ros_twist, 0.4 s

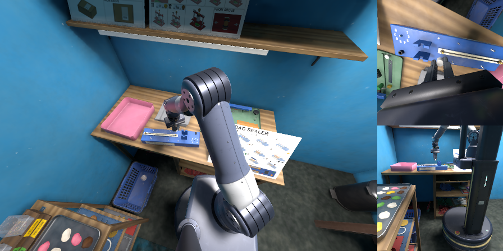R 406 354 926, 1 0 -100, -60 80 0, 17. Base. Head 14 56. Camera 10 172 1603, 54 13 -83, 24 -97 0

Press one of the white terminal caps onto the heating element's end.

twist: {linear: {x: -0.012, y: 0.017, z: -0.077}, angular: {x: -0.01, y: 0.00, z: 0.09}}
gripper: {position: 0.000}
cmd_vel: {linear: {x: 0.000, y: 0.000}, angular: {z: 0.000}}
head: {pan: 0.00, tilt: 0.00}
